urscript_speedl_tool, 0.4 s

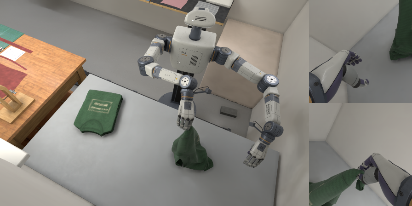R 195 871 422, -3 92 -39, -8 -39 -92, 1, tips 14 36 125, 21 52 126, 3 52 126, -13 48 122, -28 49 109. L 589 1097 340, -10 99 -14, 57 17 80, 64, tips 15 -7 124, 21 -86 125, 4 -87 126, -12 -87 122, -28 -89 109. Base. Camera 1299, 3 84 54, 100 -4 0

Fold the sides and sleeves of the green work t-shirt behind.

speedl(in_tool([-0.002, 0.023, -0.066, -0.06, 0.00, 0.01]), a=5) # right
rq_move(255) # right
set_thumb([0.000, 0.000, 0.000]) # right
set_index([0.000, 0.000, 0.000]) # right
set_middle([0.000, 0.000, 0.000]) # right
set_ring([0.000, 0.000, 0.000]) # right
set_little([0.000, 0.000, 0.000]) # right
speedl(in_tool([0.000, 0.000, 0.000, 0.00, 0.00, 0.00]), a=5) # left
rq_move(84) # left
set_thumb([0.000, 0.000, 0.000]) # left
set_index([0.000, 0.000, 0.000]) # left
set_middle([0.000, 0.000, 0.000]) # left
set_ring([0.000, 0.000, 0.000]) # left
set_little([0.000, 0.000, 0.000]) # left
set_base([0.000, 0.000, 0.000])
